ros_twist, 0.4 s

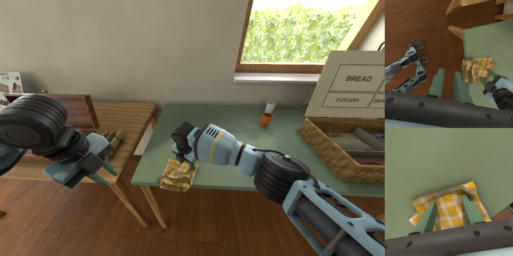R 560 52 15, 6 -1 -100, -56 -83 -3, 50. L 373 248 208, 9 -15 -98, 90 -40 15, 20. Base. Head 3 39. Camera 192 4 540, 78 4 -63, 5 -100 0

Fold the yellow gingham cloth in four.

right_twist: {linear: {x: -0.002, y: -0.013, z: -0.001}, angular: {x: 0.03, y: 0.03, z: -0.39}}
right_gripper: {position: 0.050}
left_twist: {linear: {x: 0.000, y: 0.000, z: 0.000}, angular: {x: 0.00, y: 0.00, z: 0.00}}
left_gripper: {position: 0.020}
cmd_vel: {linear: {x: 0.000, y: 0.000}, angular: {z: 0.000}}
head: {pan: 0.00, tilt: 0.00}
